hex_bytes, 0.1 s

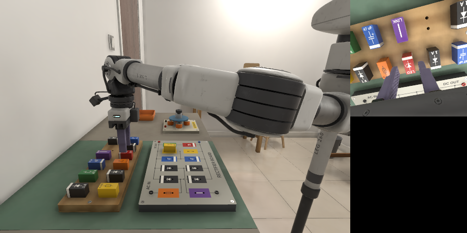R -148 239 484, 0 100 -1, -2 1 100, 37. Base. Camera 307, 0 29 96, 100 -1 0

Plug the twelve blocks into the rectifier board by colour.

7F68058797EC806801AAD800800800
